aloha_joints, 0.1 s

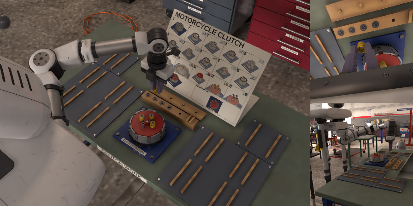R joints -60 103 79 105 75 98 132, 712 46 116, 0 1 -100, 0 -100 -1, 17. Torso joints 574. Base. Camera 34 -474 1026, 51 40 -76, 62 -79 0
[-1.041, 1.790, 1.371, 1.833, 1.312, 1.703, 2.306, 0.15, 0.574, 0.000, 0.000, 0.000]

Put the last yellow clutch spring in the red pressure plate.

[-1.103, 1.797, 1.323, 1.992, 1.260, 1.702, 2.199, 0.00, 0.574, 0.000, 0.000, 0.000]
